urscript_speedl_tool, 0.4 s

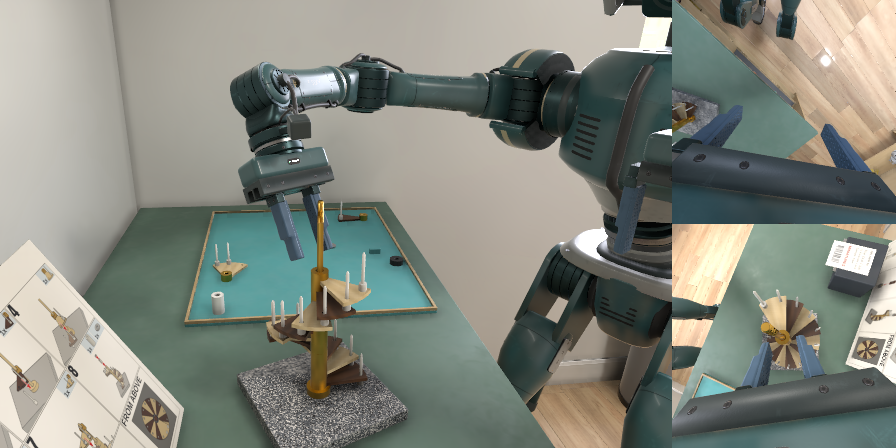R -28 266 591, 32 87 -38, -76 0 -65, 35. L 352 212 452, 0 100 0, 62 0 -78, 110. Base. Camera 504, 1 37 93, 100 -2 0

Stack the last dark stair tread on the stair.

speedl(in_tool([-0.088, -0.061, -0.167, -0.32, -0.13, 0.62]), a=5) # right
rq_move(173) # right
speedl(in_tool([0.000, 0.000, 0.000, 0.00, 0.00, 0.00]), a=5) # left
rq_move(0) # left
set_base([0.000, 0.000, 0.000])
